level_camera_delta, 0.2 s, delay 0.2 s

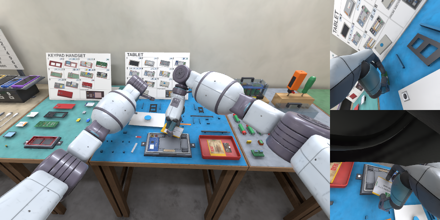R 44 506 513, -3 100 0, -47 -1 -88, 34, tips 23 21 141, 23 95 143, 9 55 79. L -221 540 765, -47 88 4, 2 5 -100, 3, tips 24 -42 133, 27 -75 136, 9 -55 93. Base. Camera 556, 0 60 80, 100 0 0

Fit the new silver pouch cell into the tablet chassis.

R491499464501466496485t500513497i502487497m500500500 L500500500500500500501t500500500i500500500m499500499 B500500500
